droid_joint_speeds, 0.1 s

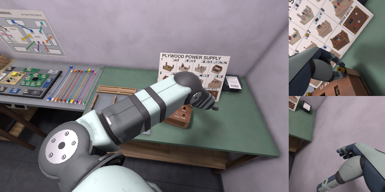R joints 166 -1 -85 100 -79 -37 -11, 332 -455 549, 0 0 -100, 100 0 0, 81, tips 13 -10 103, 18 89 104, 3 90 105, -11 90 102. L joints 99 -13 6 63 30 -7 35, 637 157 94, 0 0 -100, -84 -55 0, 0, tips 5 -29 105, 21 -46 105, 5 -38 59, -9 -35 51. Torso joints 839. Base. Head 43 52. Camera 109 49 765, 45 42 -79, 69 -73 0

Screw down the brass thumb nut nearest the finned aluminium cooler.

[0.00, 0.01, 0.00, 0.00, 0.00, 0.00, 0.00, 0.00, 0.000, 0.000, 0.000, 0.000, 0.000, 0.000, 0.000, 0.000, 0.000, 0.000, 0.000, 0.000, 0.01, 0.00, 0.00, 0.01, 0.00, 0.00, 0.00, 0.96, 0.001, 0.012, -0.009, -0.006, -0.009, 0.000, 0.000, 0.000, 0.000, 0.000, 0.000, 0.000, 0.000, 0.000, 0.000, 0.00, 0.00, 0.00]
